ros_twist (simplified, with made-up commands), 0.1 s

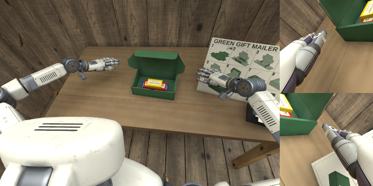R 604 -303 903, 21 18 -96, 74 61 27, 30, tips 61 100 77, 26 137 104, 4 152 104, -18 144 98, -40 123 85. L 609 277 903, 21 -18 -96, -73 63 -27, 30, tips 55 -104 74, 27 -144 97, 4 -153 102, -18 -145 97, -40 -123 85. Base. Camera 62 -140 1533, 56 23 -80, 25 -96 -10

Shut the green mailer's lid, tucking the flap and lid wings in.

right_twist: {linear: {x: 0.000, y: 0.000, z: 0.000}, angular: {x: 0.00, y: 0.00, z: 0.00}}
right_gripper: {position: 0.067}
right_thumb: {thumb_x: -0.150, thumb_y: -0.325, thumb_z: 0.174}
right_index: {index_x: -0.014, index_y: -0.064, index_z: 0.036}
right_middle: {middle_x: 0.000, middle_y: -0.178, middle_z: 0.069}
right_ring: {ring_x: 0.012, ring_y: -0.075, ring_z: 0.055}
right_little: {little_x: 0.030, little_y: -0.040, little_z: 0.050}
left_twist: {linear: {x: 0.000, y: 0.000, z: 0.000}, angular: {x: 0.00, y: 0.00, z: 0.00}}
left_gripper: {position: 0.029}
left_thumb: {thumb_x: 0.000, thumb_y: 0.000, thumb_z: 0.000}
left_index: {index_x: 0.000, index_y: 0.000, index_z: 0.000}
left_middle: {middle_x: 0.000, middle_y: 0.000, middle_z: 0.000}
left_ring: {ring_x: 0.000, ring_y: 0.000, ring_z: 0.000}
left_little: {little_x: 0.000, little_y: 0.000, little_z: 0.000}
cmd_vel: {linear: {x: 0.000, y: 0.000}, angular: {z: 0.00}}
